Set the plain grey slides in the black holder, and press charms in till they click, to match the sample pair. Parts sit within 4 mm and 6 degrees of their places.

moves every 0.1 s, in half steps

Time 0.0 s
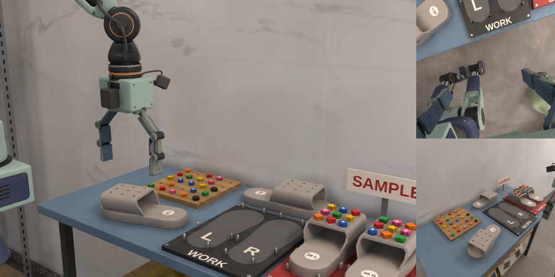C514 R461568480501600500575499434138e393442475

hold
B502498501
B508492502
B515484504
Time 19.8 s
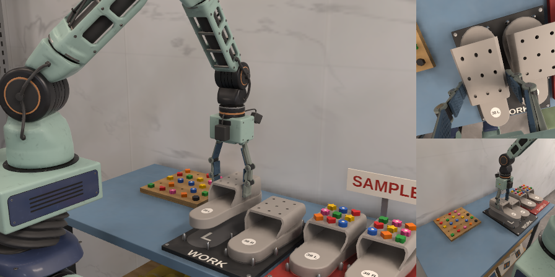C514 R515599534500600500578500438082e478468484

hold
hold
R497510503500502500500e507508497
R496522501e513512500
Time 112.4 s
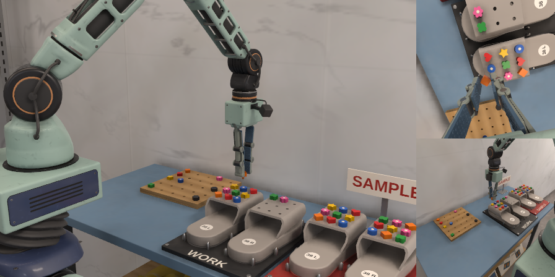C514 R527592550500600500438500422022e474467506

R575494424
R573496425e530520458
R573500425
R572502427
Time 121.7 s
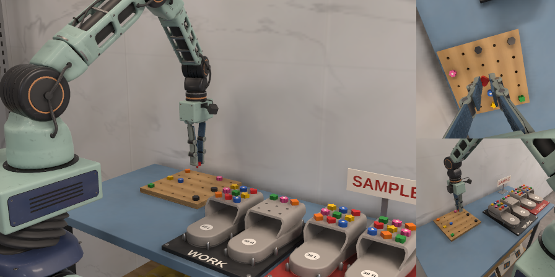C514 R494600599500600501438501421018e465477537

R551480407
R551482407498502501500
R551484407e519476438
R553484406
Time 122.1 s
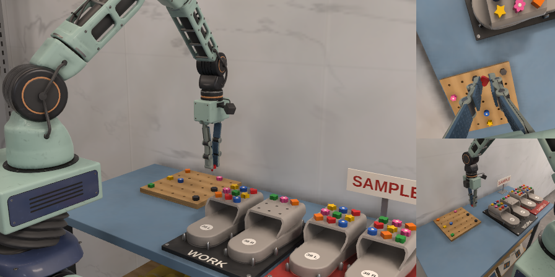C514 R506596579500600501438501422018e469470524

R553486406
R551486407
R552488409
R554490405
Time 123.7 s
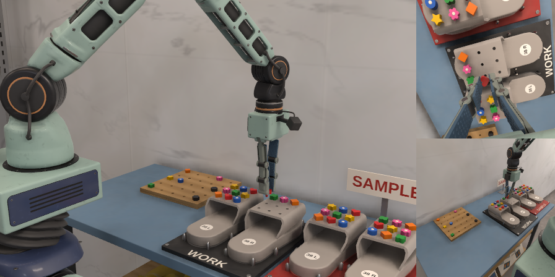C514 R537595524500600500438500422018e478468493

R501512502
R501524502
R501526502
R500520500
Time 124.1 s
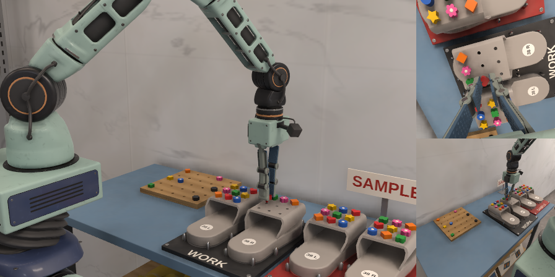C514 R537598524500600500438500422018e479470493

R499518498e511512494
R500520500e511512494
R500518500
R500518500
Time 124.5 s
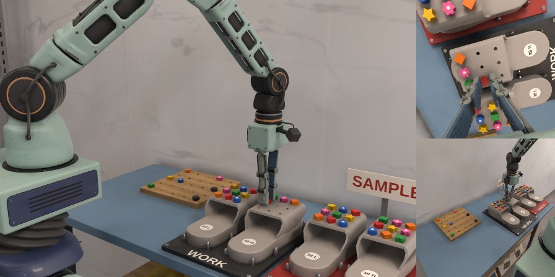C514 R537601524501600500438500422018e481471493

hold
hold
R500510500
R500502500501502502510
R500502500501500502505
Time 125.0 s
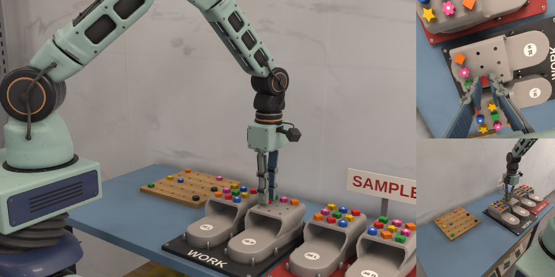C514 R537601524500600500437500422018e481471493

R500502500500500500500
hold
R500494503
R498482504
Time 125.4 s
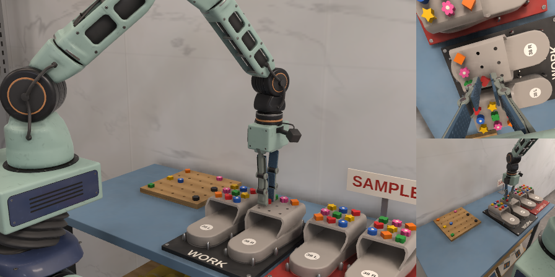C514 R537601524500600500437500422023e481471493

R495468509500500500509
R478466533
R460474558
R446488577
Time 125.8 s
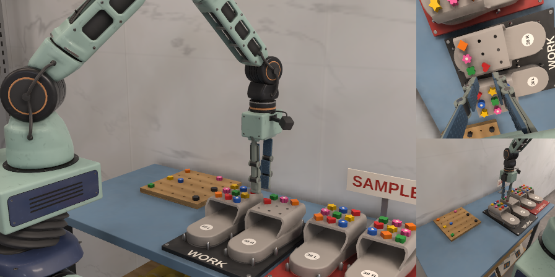C514 R532595531500600500437500422032e476467496

R441498586
R438506591e485496548
R437508594e488500548
R436512593e487504551
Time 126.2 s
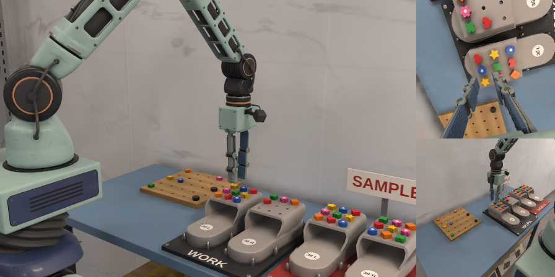C514 R519595551500600500437500422032e472465507

R439514590500498500500e487508554
R438516591e487512557
R438518591e485514558
R439520590e485518558
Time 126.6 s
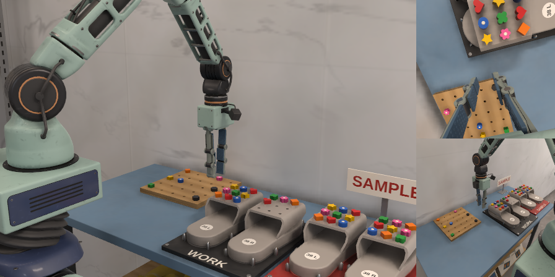C514 R505599571500600500438500422032e469468519

R439520590e484520559
R439520590e481522559
R439522590e481526559
R439522590e479530560
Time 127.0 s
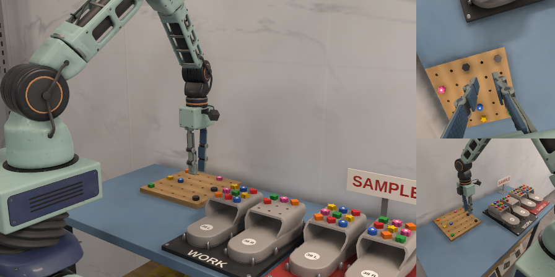C514 R492603590500600499438499422032e465473533

R438524591e478534562
R439526590e475538561
R441526586502498499500e472540558
R446524580e475540551
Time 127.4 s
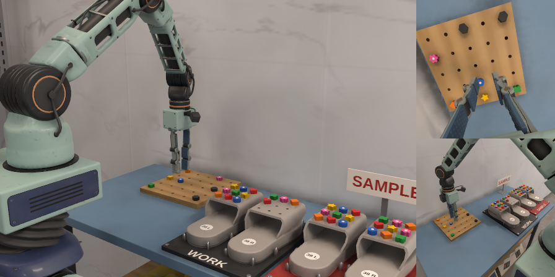C514 R478609610500600499438499421032e460481546

R456522566e478536543
R471518547e484528531
R480514529e491518520
R490508513
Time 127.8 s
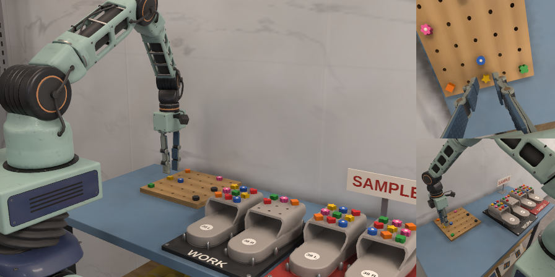C514 R471613621500600499438499421032e456488554

R498502504
hold
hold
R500514500
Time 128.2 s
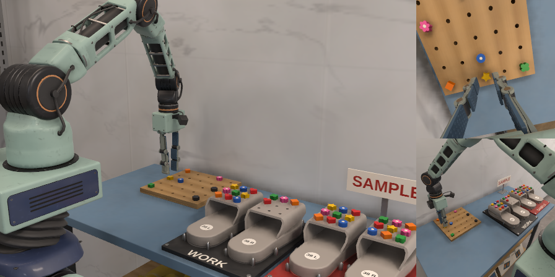C514 R470613621500600500438500421032e456488554

R500528500
R500528500
R500518500
R499510498
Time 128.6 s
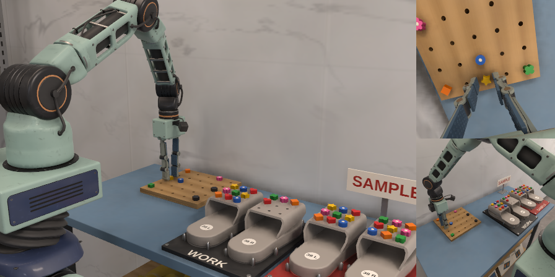C514 R470618621500600500438500421032e456491556

R500504500
hold
R500500500500500500478
hold
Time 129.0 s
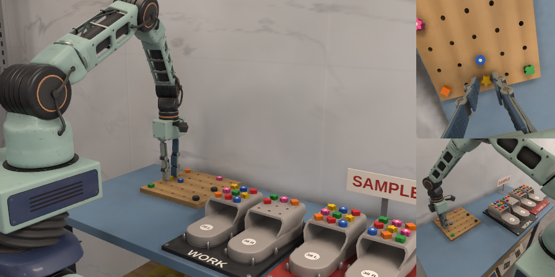C514 R470619621500600500438500421025e456492556

hold
hold
hold
hold
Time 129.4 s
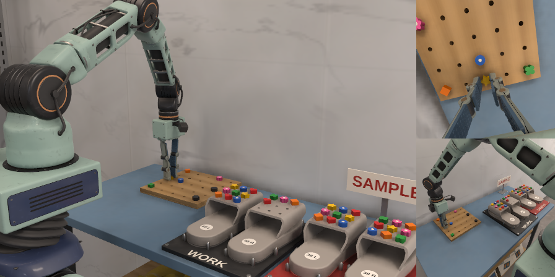C514 R470619621500600500438500421020e456492556

R500496500
R500484500
R503470497
R513456482
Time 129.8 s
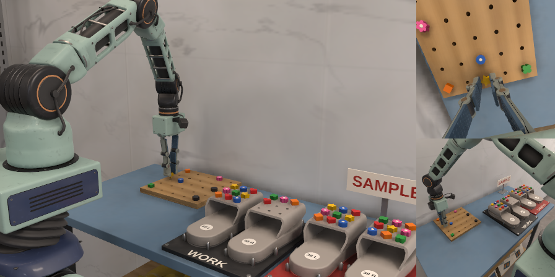C514 R471614621500600500438500421020e456489555

R528450462
R542452438
R554460423e528454439
R562466414e531458434
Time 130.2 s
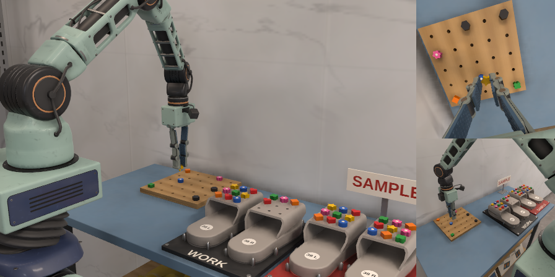C514 R481605607500600501438501421020e459479544

R564470410498502501500
R562474411
R562478411
R561482413
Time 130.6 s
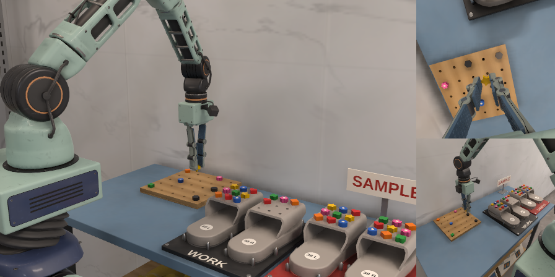C514 R495599587500600501438501422020e464471530

R562482411
R564482410e524484440
R565484412
R564488410
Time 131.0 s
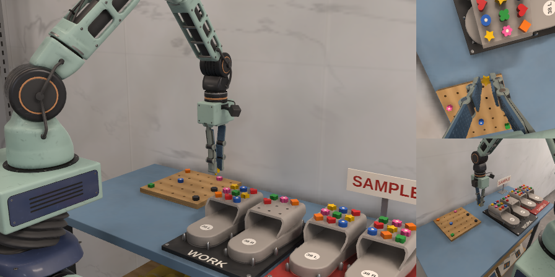C514 R509596568500600501438501422020e469467518

R564488410
R564488410
R565490409
R562492411e521504447
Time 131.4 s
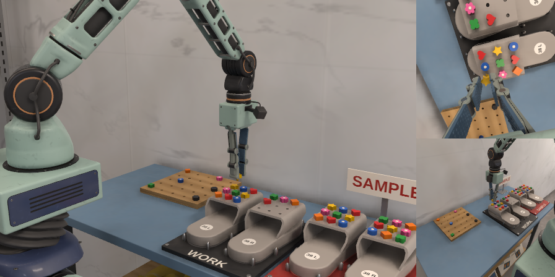C514 R522593548500600500438500422020e472465506

R564492410
R565494409
R563498413
R555504422
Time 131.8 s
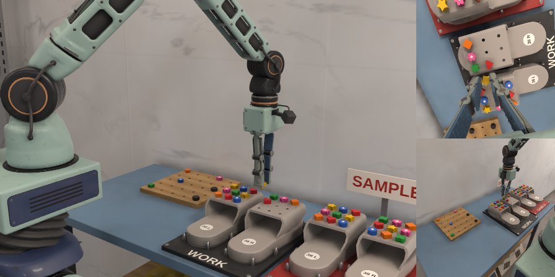C514 R536592529500600500438500422020e476467495

R547508434
R534510452
R520512474
R508508488
